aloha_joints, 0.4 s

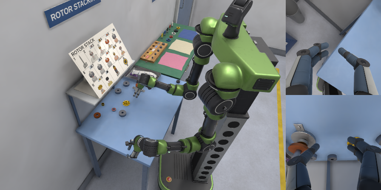R joints 0 -4 113 -42 -96 -82, 489 -302 67, 33 -5 -94, 19 98 2, 72, tips 0 -45 146, 12 44 147, -12 44 146. L joints 23 -13 125 50 -90 82, 464 262 107, 47 0 -88, 23 -97 12, 24, tips 0 21 146, 12 -20 147, -12 -20 146. Torso joints 638. Base. Camera 351 830 1153, 6 -71 -70, -99 -10 2
[0.393, -0.230, 2.175, 0.872, -1.574, 1.439, 0.19, 0.000, 0.021, 0.146, 0.012, -0.020, 0.147, -0.012, -0.020, 0.146, 0.003, -0.075, 1.975, -0.736, -1.676, -1.425, 0.57, 0.000, -0.045, 0.146, 0.012, 0.044, 0.147, -0.012, 0.044, 0.146, 0.638, 0.000, 0.000, 0.000]

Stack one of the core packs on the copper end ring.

[0.394, -0.231, 2.176, 0.873, -1.574, 1.439, 0.19, 0.000, 0.021, 0.146, 0.012, -0.020, 0.147, -0.012, -0.019, 0.146, 0.017, 0.127, 1.702, -0.772, -1.783, -1.201, 0.60, 0.000, -0.047, 0.146, 0.012, 0.045, 0.147, -0.012, 0.045, 0.146, 0.638, 0.000, 0.000, 0.000]
